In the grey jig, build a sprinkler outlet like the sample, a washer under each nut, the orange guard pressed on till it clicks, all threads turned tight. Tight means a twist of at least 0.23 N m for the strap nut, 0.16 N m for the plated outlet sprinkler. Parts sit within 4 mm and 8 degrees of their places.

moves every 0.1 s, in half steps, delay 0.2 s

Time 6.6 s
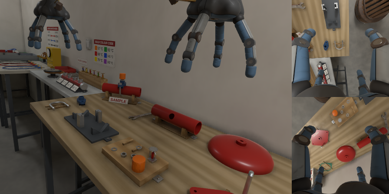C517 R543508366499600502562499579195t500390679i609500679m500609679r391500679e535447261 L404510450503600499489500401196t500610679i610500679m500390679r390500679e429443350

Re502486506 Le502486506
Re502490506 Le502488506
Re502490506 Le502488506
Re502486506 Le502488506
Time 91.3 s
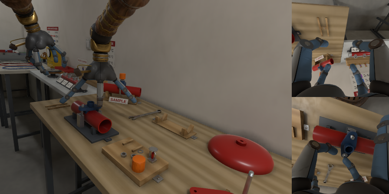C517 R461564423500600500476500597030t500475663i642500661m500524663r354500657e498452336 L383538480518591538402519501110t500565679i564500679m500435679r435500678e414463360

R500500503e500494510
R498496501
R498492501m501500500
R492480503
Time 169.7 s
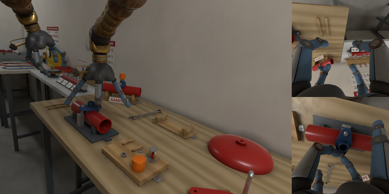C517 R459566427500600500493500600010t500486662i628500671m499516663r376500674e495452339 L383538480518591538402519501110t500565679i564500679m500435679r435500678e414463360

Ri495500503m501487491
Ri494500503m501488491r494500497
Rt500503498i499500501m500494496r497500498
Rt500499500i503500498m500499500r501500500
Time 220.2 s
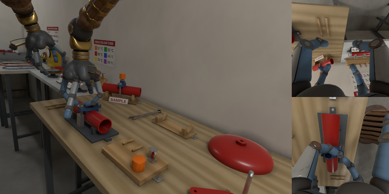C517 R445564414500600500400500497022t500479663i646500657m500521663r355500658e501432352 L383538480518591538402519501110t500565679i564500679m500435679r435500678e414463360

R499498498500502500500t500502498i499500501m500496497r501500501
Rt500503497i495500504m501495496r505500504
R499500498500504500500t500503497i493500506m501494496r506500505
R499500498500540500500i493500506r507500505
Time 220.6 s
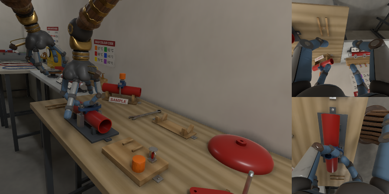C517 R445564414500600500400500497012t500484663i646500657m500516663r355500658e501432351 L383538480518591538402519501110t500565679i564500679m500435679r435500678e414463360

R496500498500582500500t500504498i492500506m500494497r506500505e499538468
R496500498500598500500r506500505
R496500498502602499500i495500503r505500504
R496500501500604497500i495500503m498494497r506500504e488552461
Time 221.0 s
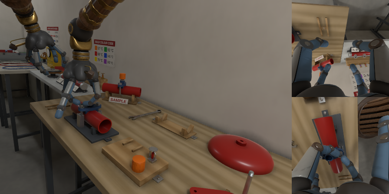C517 R445563414500600500404500529011t500484662i638500664m501515662r362500664e501436348 L383538480518591538402519501110t500565679i564500679m500435679r435500678e414463360

R496502501500606500500t500504497i495500503m498493496r505500503
R496502501500606500500i495500503r505500503e480554460
R497500500500606497500t500506496i495500503m499492494r505500503
R498500501500574497500i495500503m499491494r506500503
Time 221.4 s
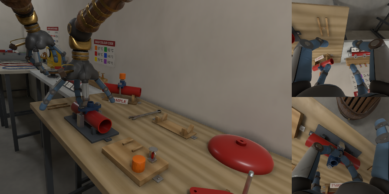C517 R444564414500600499455500589010t500484663i631500669m501514663r369500669e499448338 L383538480518591538402519501110t500565679i564500679m500435679r435500678e414463360

R497500500502530499500t500507495i495500503m499490493r506500503
Ri494500503r506500503
Rt500508494i494500503m499489492r505500503
R500500500500498500500t500507495i495500503m499490493r505500503
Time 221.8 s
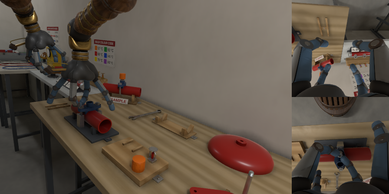C517 R444564414500600499508501600010t500484663i625500672m500514663r375500672e495457332 L383538480518591538402519501110t500565679i564500679m500435679r435500678e414463360

Rt500503498i500500501m499495497r501500500
Rt500499500i504500498m500501500r497500498
R499500498500468500500e512478519
R499500498500422500500t500498500m500502500
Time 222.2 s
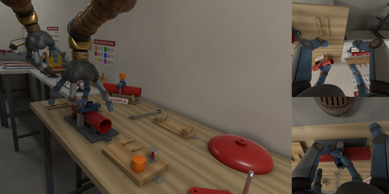C517 R444564414500600500508500600010t500484663i620500675m500514663r381500675e495457332 L383538480518591538402519501110t500565679i564500679m500435679r435500678e414463360

R499498498500398500500t500497500m500503500
R499498498498394501500t500496500m500505500e518442547
R498498497498394501500t500496500i511500494m500505500r489500494
R499498498500394500500t500498500i515500490r486500492e509446546
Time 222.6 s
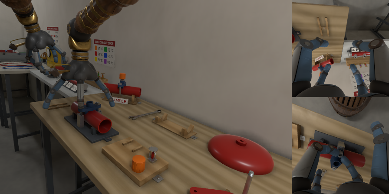C517 R444564414501600500459500591014t500482663i624500673m500516663r377500673e499449338 L384538480518591538402519501110t500565679i564500679m500435679r435500678e414463360

R500498497500396500500i515500489r486500491
R500496497498400501500i511500491r487500491e501450542
R499498498498426501500i508500494r491500492
R500498500500466500500i505500496r494500495
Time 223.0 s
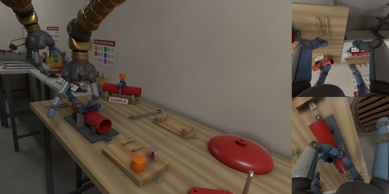C517 R445564414501600500405501532023t500479663i637500665m500521662r364500666e501437348 L383538480518591538402519501110t500565679i564500679m500435679r435500678e414463360

R499498498500490500500r497500497
hold
Ri503500497
hold
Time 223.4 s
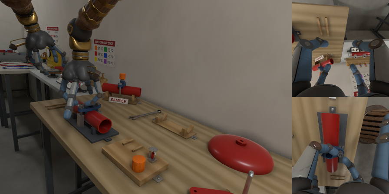C517 R445564414501600500400501496023t500479663i644500659m500521663r355500658e501432352 L383538480518591538402519501110t500565679i564500679m500435679r435500678e414463360

R499500498i503500497r499500500
R498500497t500505500m500495500
R498500494
R498500494t500505500m500495500
Rt500501500m500499500
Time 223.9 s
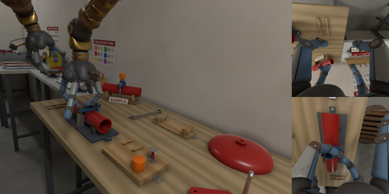C517 R445564414500600500400500497021t500480663i643500660m500520663r353500657e501432352 L383538480518591538402519501110t500565679i564500679m500435679r435500678e414463360

Rt500503498i502500498m500496497r502500501
Ri499500500m500495496r504500504
R497498500500528500500t500503498i498500501m500495497r507500506
R497498500500570500500t500504498i499500501m500494497r508500506e501530474
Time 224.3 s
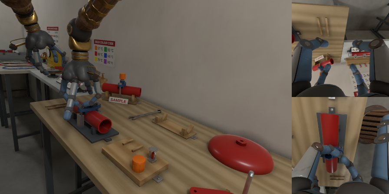C517 R445564413500600500400500497013t500484663i642500661m500516663r355500658e501432352 L383538480518591538402519501110t500565679i564500679m500435679r435500678e414463360

R496500498500596500500t500504497i500500499m499493496r507500506
R496500498502602499500t500505496i500500499m499492495r507500505
R497500500502604499500t500506496i498500501r507500505e490550460
R497500500500606500500i492500505m499491494r504500503
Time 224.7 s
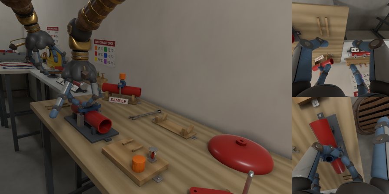C517 R444564414500600499409500541013t500484663i637500665m501516663r363500665e501438346 L383538480518591538402519501110t500565679i564500679m500435679r435500678e414463360

R498500501500606500500t500507495m499490493r505500503
R498500501502606499500i492500505e477556460
R498500501500586497500t500508494i492500505m500489493r504500502
R498500501500542497500t500509493i492500505m500488492r506500503
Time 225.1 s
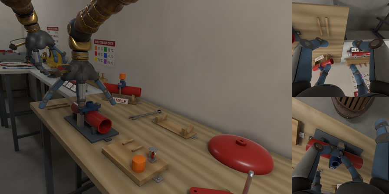C517 R444564414500600499468501595013t500484663i630500669m500516663r369500669e498451336 L383538480518591538402519501110t500565679i564500679m500435679r435500678e414463360

Ri491500504r507500504
R499500498t500508494i494500503m500490493r507500504
Rt500507495i495500502m500491494r506500503
R499500498500500500500t500504497i499500500m500495497r501500500
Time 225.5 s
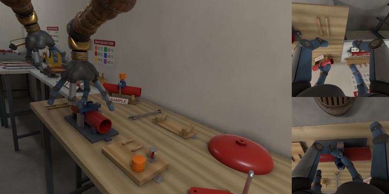C517 R444564414501600500508500600012t500484663i621500675m500516663r376500673e495457332 L383538480518591538402519501110t500565679i564500679m500435679r435500678e414463360

Rt500501500i502500499m500499500r497500498
R499500498500480500500t500499500m500501500
R499500498500436500500t500498500m500502500e517464529
R499500498498404501500t500497500m500503500
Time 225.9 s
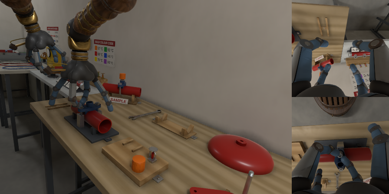C517 R444564414501600500506500600013t500484664i618500676m500516663r379500675e495457332 L383538480518591538402519501110t500565679i564500679m500435679r435500678e414463360

R499498498498394501500t500496500i503500499m500504500r497500499e521442547
R498498497498394501500i514500492r488500493
R499498496498394501500i519500488r484500490e511446544
R500498497500396503500i516500489m500501500r485500489
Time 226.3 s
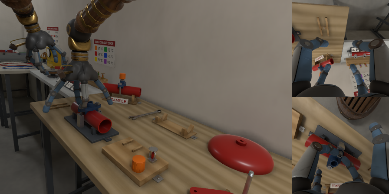C517 R444564414501600500438501578020t500480663i622500674m500519663r375500673e499447340 L384538480518591538402519501110t500565679i564500679m500435679r435500678e414463360

R499498498501398502500i513500491m500501500r489500491e503450543
R499498498500416500500t500500499i508500493r493500494
R500496500500454500500i505500496r495500496
R499498498500484500500i503500497
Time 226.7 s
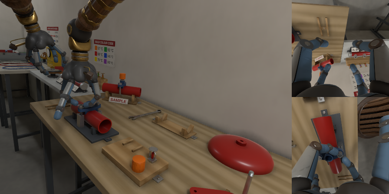C517 R445564414500600500401500511022t500479663i642500661m500521663r358500661e501435349 L383538480518591538402519501110t500565679i564500679m500435679r435500678e414463360

Rr499500499
hold
hold
R500500497500500500500t500504500m500496500
R499500496t500505500m500495500
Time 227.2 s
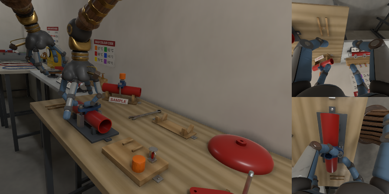C517 R445564414500600500400500497022t500479663i645500658m500521663r355500658e501432352 L383538480518591538402519501110t500565679i564500679m500435679r435500678e414463360

Rm500495500
Rm500498500
Rt500502499i499500501m500497498r501500501
R499498498500508500500t500503498i496500503m500495496r505500505
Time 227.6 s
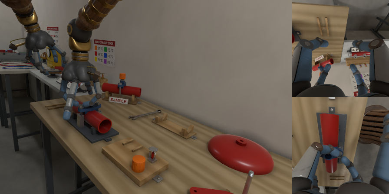C517 R445564413500600500400500497014t500484663i646500657m500517663r355500658e501432352 L383538480518591538402519501110t500565679i564500679m500435679r435500678e414463360

R499498498500544500500i495500504m500495497r507500506
R499500498500584500500t500503498i495500504r507500506e497538470
R497500500500600500500t500503498i496500504m499495497
R497500500502602499500i495500504m499494497r505500504
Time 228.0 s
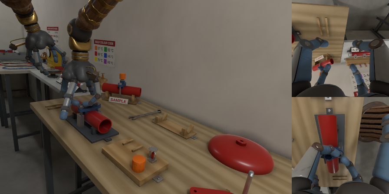C517 R445564413500600500401500512011t500485662i642500660m501516662r358500661e502434349 L383538480518591538402519501110t500565679i564500679m500435679r435500678e414463360

R497500500502604499500t500504497i493500505m499494496e488552461
R498500501500606500500t500505497i492500506m499493496r504500503
R498500501500606500500t500506496i492500505m499492495r503500502
R498500501500604497500i492500505r503500502e477554463
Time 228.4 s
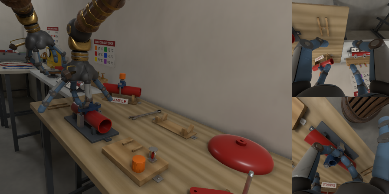C517 R444564413500600500439500579011t500485662i636500665m501515662r364500666e500445340 L383538480518591538402519501110t500565679i564500679m500435679r435500678e414463360

R500500500500570497500t500507495i492500505m499491494r504500503
Rt500508494i492500504m499490493r505500503
R500500500500502500500i492500504
Ri493500504r502500501
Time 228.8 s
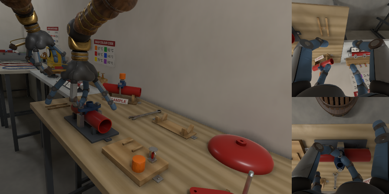C517 R444564414500600499506501600010t500485663i627500671m501515662r368500669e496456332 L383538480518591538402519501110t500565679i564500679m500435679r435500678e414463360

Rt500507495m499491494r503500502
R499500498502500499500t500503498i501500500m499496498r501500501
R499500498502498499500t500499500i503500498m500501500r499500500
R499500498500462500500
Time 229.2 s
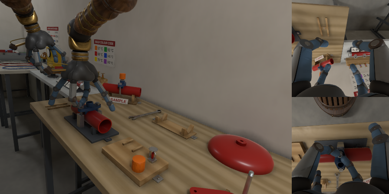C517 R444564414500600499508501600010t500485663i618500676m501515662r373500672e496456332 L383538480518591538402519501110t500565679i564500679m500435679r435500678e414463360

R499500498498418501500t500498500m500502500e519454538
R499500498500396500500t500497500i501500499m500503500
R499498498500394500500t500496500m500505500e518442547
R498498497498394501500m500503500
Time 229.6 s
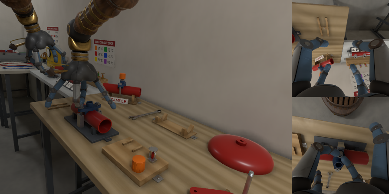C517 R444564414500600500477500597013t500484663i621500674m501516662r372500671e498452335 L384538480518591538402519501110t500565679i564500679m500435679r435500678e414463360

R500498497498394501500t500498500i511500494m500502501r495500496e508446547
R500498497500396500500t500499500i517500490m500501501r490500492
R500498497500400500500i517500489r491500493e501452542
R499498498498430501500i512500491r488500490
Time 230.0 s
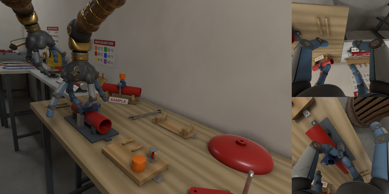C517 R445564413500600500413500549021t500480663i624500672m501520662r371500671e501439346 L384538480518591538402519501110t500565679i564500679m500435679r435500678e414463360

R500498500498468501500i508500493r491500493
R499498498500492500500i506500495m499501500r493500494
hold
hold
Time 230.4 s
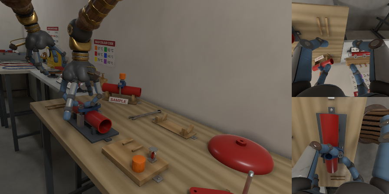C517 R445564414500600499400500497022t500479663i642500660m501520663r357500660e501432352 L383538480518591538402519501110t500565679i564500679m500435679r435500678e414463360

R498500497500500500500t500501500m500499500r499500499
R498500497t500505500m500495500
hold
Rt500505500m500495500
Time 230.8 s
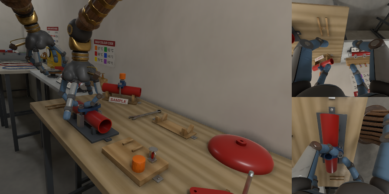C517 R445564413500600500400500497021t500480663i646500657m500521663r355500658e501432352 L383538480518591538402519501110t500565679i564500679m500435679r435500678e414463360

Rt500501499m500498499
R498498497500508500500t500503497i497500503m500495496r503500503
R498500497500544500500i495500505r505500505
R497500500500584500500t500504498i493500506m500495497r507500506e499538468
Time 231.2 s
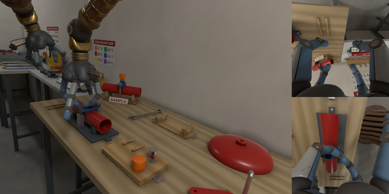C517 R445564413500600500400500497013t500484663i646500658m500517663r354500658e501432352 L383538480518591538402519501110t500565679i564500679m500435679r435500678e414463360

R497500500500600500500i493500505m500494496r506500505
R497500500502602499500i495500504m499493496r505500504
R497500500500604497500t500505497i493500505m499492495r506500504e488552461
R498500501500606500500t500506496i492500505r506500504
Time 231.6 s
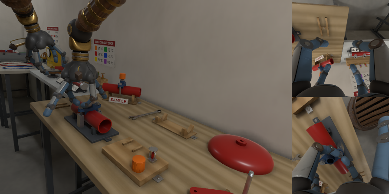C517 R444564413500600499418500557013t500484663i637500664m501517662r361500664e501439345 L383538480518591538402519501110t500565679i564500679m500435679r435500678e414463360

R498500501502606499500i493500505m499491494r506500504e480554457
R498500501500604497500t500507495i493500504m498490494r508500505
R498500501500570500500t500508494i492500504m498490493r508500505
R499500498500526500500m498489493r507500504
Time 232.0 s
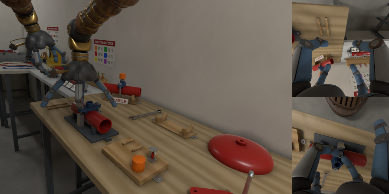C517 R444564414500600500486500599013t500484663i630500670m501516662r368500669e498452335 L383538480518591538402519501110t500565679i564500679m500435679r435500678e414463360

Rt500509493i493500504r507500503
Rt500507495i493500503m498492495r506500503
Rt500504496i495500503m499495497r505500502
R500500500502500499500t500502499i501500500m499498499r499500500
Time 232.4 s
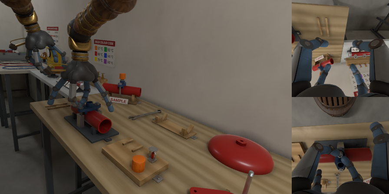C517 R444564414500600499508501600013t500484663i621500675m501516662r378500674e495457331 L383538480518591538402519501110t500565679i564500679m500435679r435500678e414463360

R500500500502498499500t500499500i505500498m501500500r496500498
R499500498500464500500t500499500m500501500e511476522
R499500498498418501500t500498500i502500498m500503500
R499500498498396501500t500497500m500503500e521444547
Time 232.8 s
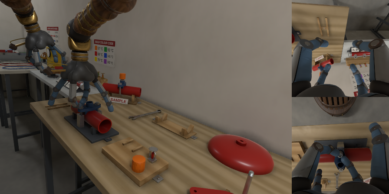C517 R444564414500600500503500600013t500483663i621500675m501516662r378500674e495457331 L383538480518591538402519501110t500565679i564500679m500435679r435500678e414463360

R499498498500394500500t500496500i508500495m500504500r492500496
R498498497500396500500i514500492r486500491e514444545
R499498496498396501500i514500491r484500489
R500498497498396501500i513500491r487500490e504448545
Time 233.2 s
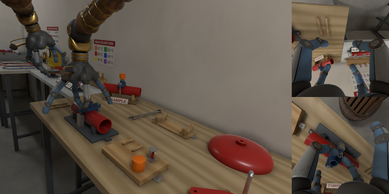C517 R444565414501600500432500573021t500479663i626500671m501520662r372500671e500446340 L384538480518591538402519501110t500565679i564500679m500435679r435500678e414463360

R500498497500400500500i511500492r491500493
R499498498500430500500i508500494m499500501r495500496
R499498498498468501500
Ri502500498r499500499
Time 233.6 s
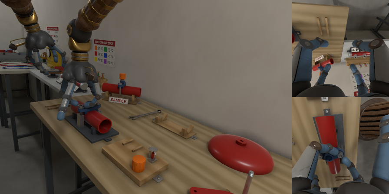C517 R445565413501600500400501505023t500479663i643500660m501521662r356500659e501434350 L383538480518591538402519501110t500565679i564500679m500435679r435500678e414463360

R499498498500500500500
hold
Rr498500498
Rt500502500m500498500r498500498
Rt500506500m500495500
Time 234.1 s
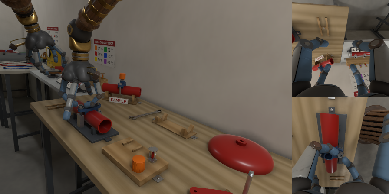C517 R445564413500600499400500497023t500479663i646500657m500521663r356500659e501432352 L383538480518591538402519501110t500565679i564500679m500435679r435500678e414463360

R498500497500498500500m500494500
Rt500503499m500497499r498500498
R498498497t500503498i498500501m500495497r499500499
R499498498500502500500t500504497i494500505m500495496r501500501
Ri493500506r502500502
